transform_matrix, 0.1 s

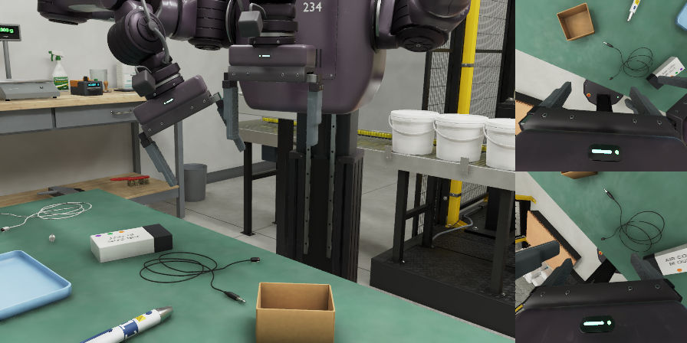R 419 -43 170, -21 41 -89, 38 -80 -46, 110. L 438 75 224, 0 0 -100, 0 -100 0, 110. Base. Camera 1090 345 332, -89 -40 -23, -41 91 1
right matrix: 0.900 0.383 -0.208 0.419 0.436 -0.800 0.412 -0.043 -0.008 -0.462 -0.887 0.170; gripper: 0.110
left matrix: 1.000 0.000 -0.001 0.438 0.000 -1.000 0.001 0.075 -0.001 -0.001 -1.000 0.224; gripper: 0.110
base: 0.000 0.000 0.000

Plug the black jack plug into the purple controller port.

right matrix: 0.769 0.617 -0.167 0.427 0.636 -0.710 0.302 -0.046 0.067 -0.338 -0.939 0.164
left matrix: 1.000 0.000 -0.002 0.438 0.000 -1.000 0.002 0.075 -0.002 -0.002 -1.000 0.223
